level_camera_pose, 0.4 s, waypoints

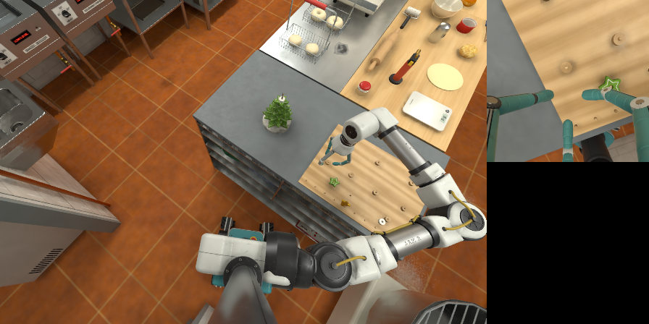R 372 913 362, 0 100 1, -2 1 -100, 48, tips 0 -30 200, 26 15 200, -26 15 200. Base. Camera 1025, -1 93 36, 100 1 0
R593728340500600501498501400048t500500500i500500500m500500500 B500500500

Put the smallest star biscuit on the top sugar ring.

R605741320500600500498500400047
